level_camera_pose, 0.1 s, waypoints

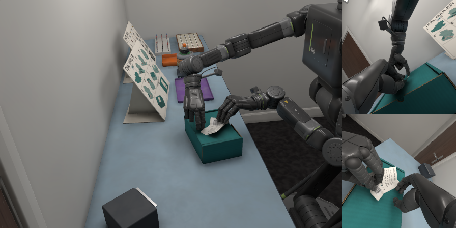R 57 623 1035, 0 100 -1, 2 -1 -100, 19, tips 16 32 123, 23 68 125, 6 65 124, -10 40 64, -21 39 57. L 138 613 1055, -73 66 -19, 64 75 16, 0, tips 15 -39 125, 21 -49 125, 3 -50 126, -12 -45 121, -27 -49 109. Base. Camera 1617, -4 48 87, 100 8 0
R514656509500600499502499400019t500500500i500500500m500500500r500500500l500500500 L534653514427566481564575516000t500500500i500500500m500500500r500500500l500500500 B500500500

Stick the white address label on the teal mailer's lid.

R514658509500600500501500400017t499500500i500498500m500501500r500500497l501501497 L534653514427566481564575517000t501485495i499506497m501505497
